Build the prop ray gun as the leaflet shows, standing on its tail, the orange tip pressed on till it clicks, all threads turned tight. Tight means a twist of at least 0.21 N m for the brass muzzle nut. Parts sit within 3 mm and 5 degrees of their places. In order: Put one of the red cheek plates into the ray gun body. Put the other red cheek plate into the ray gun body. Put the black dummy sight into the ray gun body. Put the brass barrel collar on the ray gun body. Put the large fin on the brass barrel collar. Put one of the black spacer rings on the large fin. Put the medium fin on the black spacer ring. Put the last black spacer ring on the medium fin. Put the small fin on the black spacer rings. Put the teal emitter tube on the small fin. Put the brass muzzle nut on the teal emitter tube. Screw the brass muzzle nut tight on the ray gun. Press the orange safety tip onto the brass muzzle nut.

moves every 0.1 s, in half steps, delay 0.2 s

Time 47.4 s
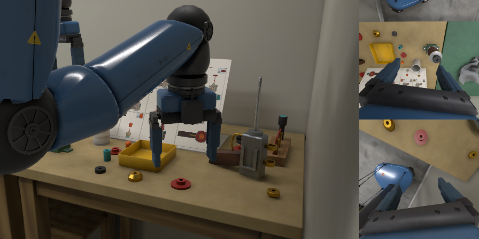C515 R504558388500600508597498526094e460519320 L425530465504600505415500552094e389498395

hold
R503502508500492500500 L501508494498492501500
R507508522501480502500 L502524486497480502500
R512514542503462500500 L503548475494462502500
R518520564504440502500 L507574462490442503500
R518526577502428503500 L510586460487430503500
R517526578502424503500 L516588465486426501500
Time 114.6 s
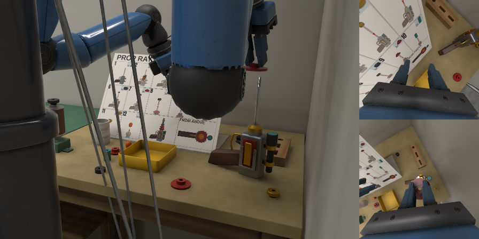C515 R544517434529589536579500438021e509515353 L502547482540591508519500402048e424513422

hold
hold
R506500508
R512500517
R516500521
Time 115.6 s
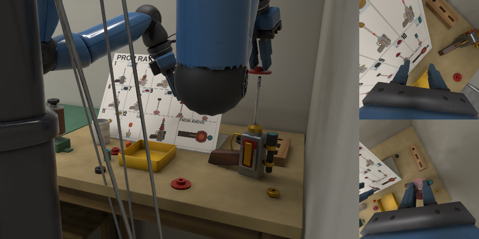C515 R548519440528589535579500438021e511515358 L502547482540591508519500402048e424513422

R500510500
R500512500
R500514500
R500518500
R500530500
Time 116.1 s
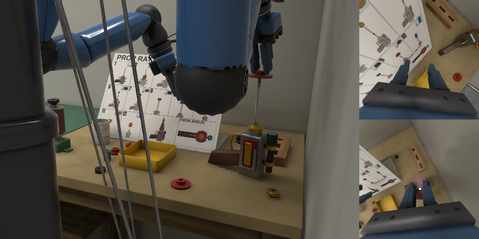C515 R549522441528589536579500438021e511515358 L502547482540591508519500402048e424513422

R500542500
R499546499
R500546500
R500546500
R500546500
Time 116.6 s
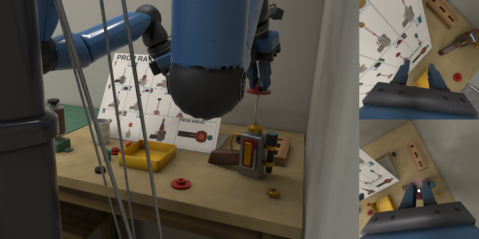C515 R549532441528589535579500438021e509515353 L502547482540591508519500402048e424513422

R500548500
R500546500
R500542500
R500538500
R500526500
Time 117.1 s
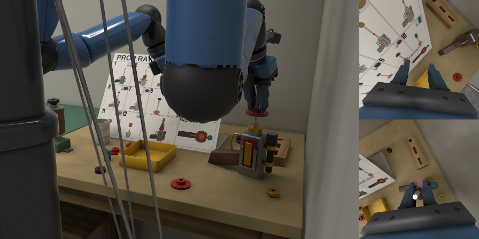C515 R549545441528589535579500438021e507514348 L502547482540591508519500402048e424513422

R500514500
R500506500
R500502500
hold
hold
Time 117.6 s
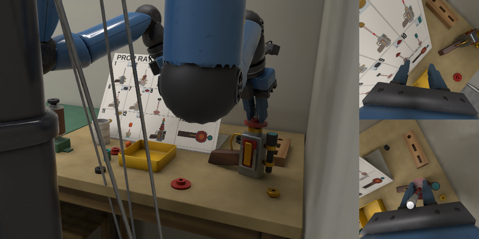C515 R549551441528589536579500438021e507514346 L502547482540591508519500402048e424513422

R500500500500500500511 L500500500500500500505
hold
hold
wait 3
R497492497 L507498498500506500500
R495478493 L517498497501518501500
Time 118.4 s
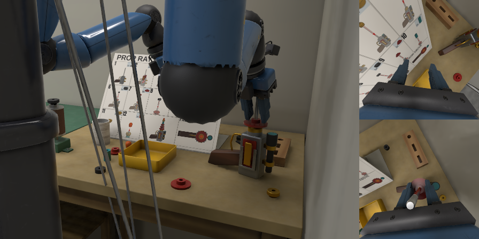C515 R549551441528589536579500438032e507514346 L502547482540591508519500402053e424513422

R490458488 L535498494504534501500
R485440481 L556496492506554500500
R483454468503504497500 L570494492506568500500
R484494452507510493500 L575494490508574500500
R488534442510516493500 L576494489507574498500
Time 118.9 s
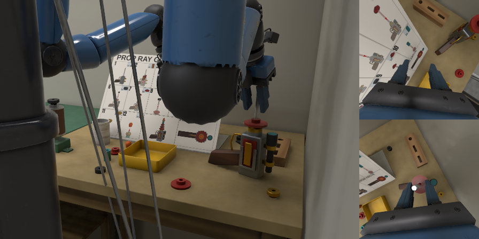C515 R547542438528589536579500438032e507514345 L510546481541591500493503400053e430514428

R492562438511520491500 L575494487506574497500
R495572435511522488500 L575496487506574497500
R496572434511522488500 L573498489506574497500
R497558445510518490500 L570498489504574496500
R499540460505514494500 L569500490503576494500
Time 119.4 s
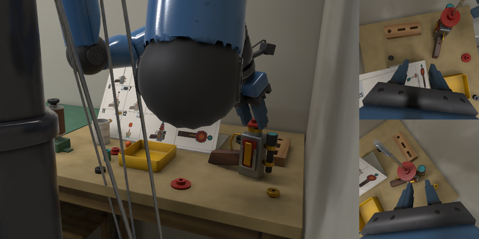C515 R544551423541583538568500427032e503509323 L531545478534592479430510429053e449514444

R499522477503508497500 L568502489503576494500
R500508492501504499500 L565502489503574497500
R499502499 L560504488503574497500
L555508488503574497500
L546516486504574501500
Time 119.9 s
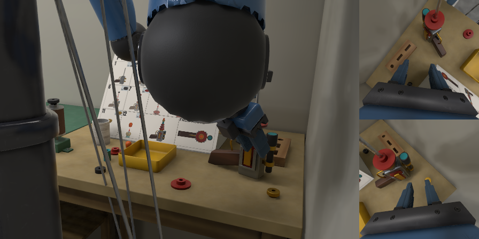C515 R544561414550579537559500420032e505504313 L550546474515592463401514493053e473506456

L535522483506574505500
L518530487510572507500
L501538490514572508500
L491538497514572508500
L488534510513572507500
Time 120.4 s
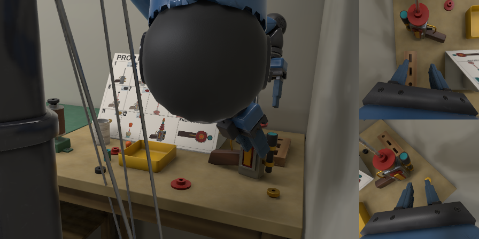C515 R544561414550579537559500419032e505504313 L561551471486593466421510560053e495491460

L487532520510574504500
L490528526506574503500
L490526532504574501500
L490522537504576501500
L489520541503576503500
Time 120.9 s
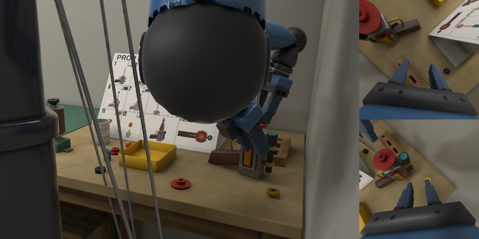C515 R544561414550579537559500419032e505504313 L558561474466594494478499598053e504484456

L492518544502574504500
L492518544502574504500
L492516547502576504500
L492516547502576504500
L493516548503576506500
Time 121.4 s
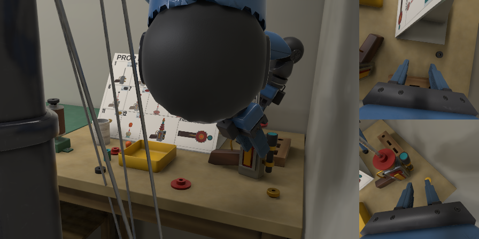C515 R544561414550579537559500419032e505504313 L556567485469593520548497588053e500489453

L493516548504574504500
L495516547503574503500
L496518545504574504500
L497522544506572503500
L498528531504556501500
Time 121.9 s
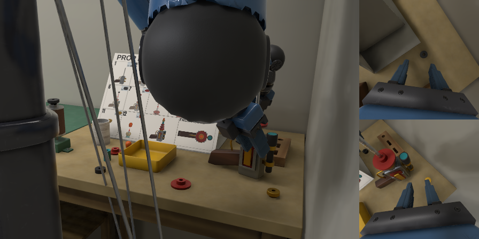C515 R544561414550579537559500419032e505504313 L554571498487591539594499534053e488499452

L498534517503530500500
L499530504501512499500
L500514500
L500502500500500500500
hold
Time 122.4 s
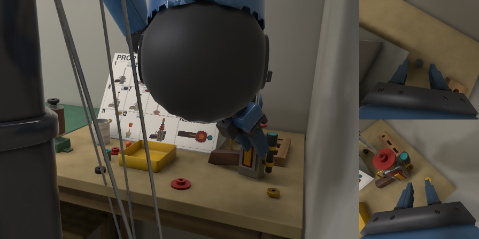C515 R544561414550579537559500419032e505504313 L553579506503590544600500493053e480503452

hold
hold
L502508504
L502518510
L501522514
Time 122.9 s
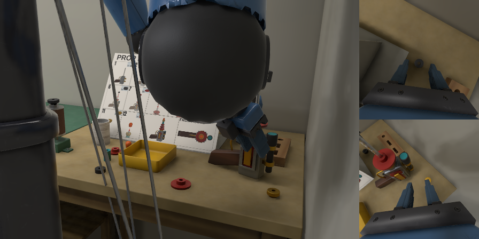C515 R544561414550579537559500419032e505504313 L553579506503590544600500493053e480503452

L502522515
L500518511
L500512508
L500506503
hold
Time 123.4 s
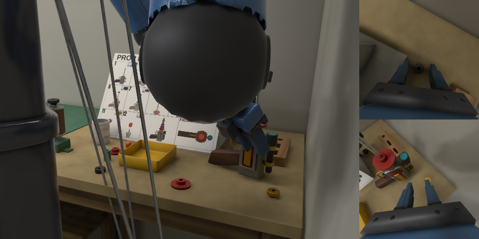C515 R544561414550579537559500419032e505504313 L554585509503590544600500493053e484501455

hold
hold
L500500500500500500460
L500500500500500500460
L500498500500500500460
L500498500500500500460
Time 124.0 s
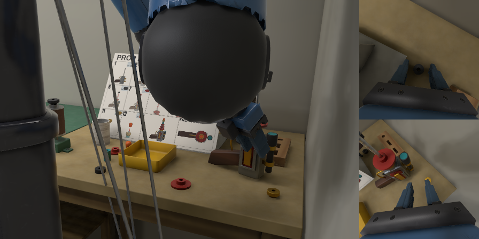C515 R544561414550579537559500419032e505504313 L554586509503590544600500493053e485500456

L500500500500500500470
hold
L499498501
L500484500
L501466499497496500500
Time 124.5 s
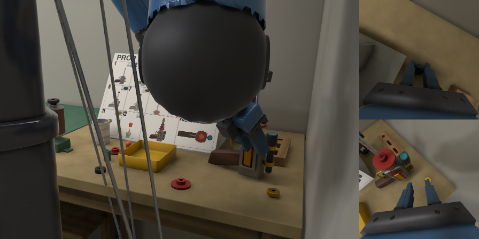C515 R544561414550579537559500419032e505504313 L554585509503590544600500493026e485500456

L511448494493476499500
L522432491487454499500
L531428485484438499500
L535432480481430496500
L537432477483428495500
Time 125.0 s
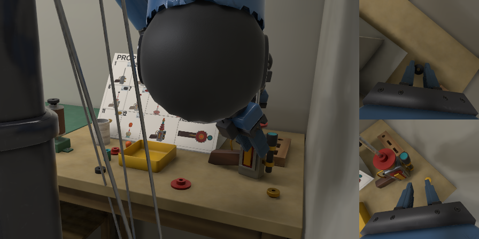C515 R543561414550579537559500419032e505504313 L557573508495593537599499517026e487498456

L536432479484428494500
L535434477484426491500
L533434476485426489500
L532436475487428491500
L532438475490428490500
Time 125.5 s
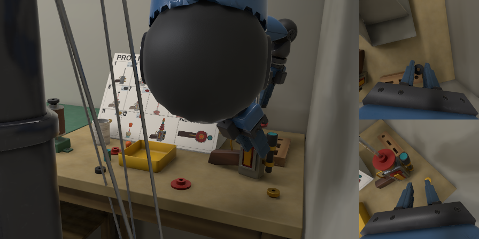C515 R544561414550579537559500419032e505504313 L567555502483598514565500576026e503482463

L530440476491426489500
L529442475491426489500
L526446472491428492500
L523448472491428492500
L519450468491426492500
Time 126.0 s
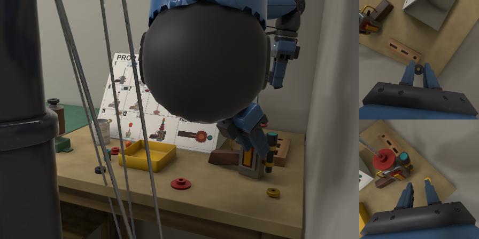C515 R544561414550579537559500419032e505504313 L575538495490599495501505600026e507475466

L514456464490426493500
L507462460487426493500
L498468455483428492500
L485480445476430491500
L475490439468432490500
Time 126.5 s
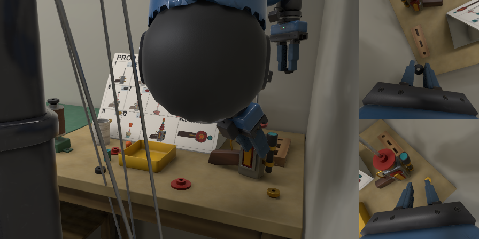C515 R544561414550579537559500419032e505504313 L579526485506598483437516576026e504480465

L465494435468432490500
L461494434471432490500
L459494435477430492500
L457494438483428498500
L453492442485428505500
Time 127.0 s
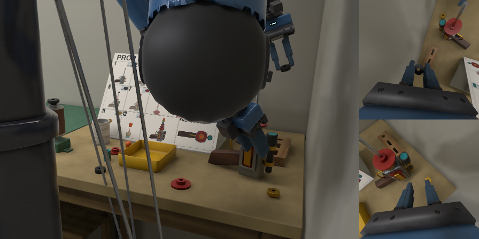C515 R544561414550579537559500419032e505504313 L571522468531590471408537516026e487498458

L453490445483428509500
L453490451482430513500
L453490454479432516500
L453488454477432516500
L453488454474432514500
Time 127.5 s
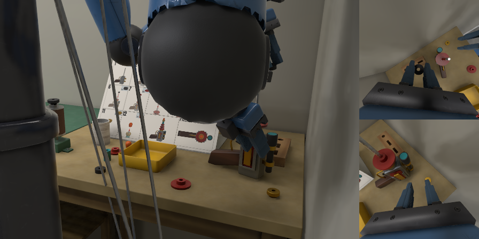C515 R544561414550579537559500419032e505504313 L558520453541589482419527449026e470509446

L454488455472432512500
L459492459473438508500
L472506471482458505500
L484518485490478502500
L496514496494490500500
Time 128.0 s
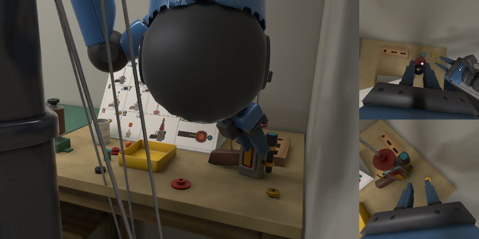C515 R544561414550579537559500419032e505504313 L546517441541590486462503408026e460512440

L500506500
hold
hold
hold
hold
L499498499
